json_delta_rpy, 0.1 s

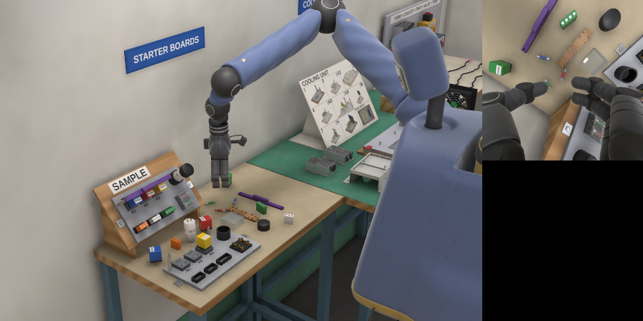R 712 -21 115, 0 -4 -100, -55 84 -3, 39, tips 0 -37 162, 15 23 160, -15 26 160. Camera -343 1392 1069, 51 -74 -45, -83 -56 -1

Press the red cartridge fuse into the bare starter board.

{"arm": {"position": {"x": 1.0, "y": 2.3, "z": -14.3}, "rotation": {"roll": 0.7, "pitch": -0.4, "yaw": -3.7}, "grip": 0.19, "thumb": {"thumb_x": 0.0, "thumb_y": 1.6, "thumb_z": 0.2}, "middle": {"middle_x": 0.0, "middle_y": -1.3, "middle_z": 0.8}}}
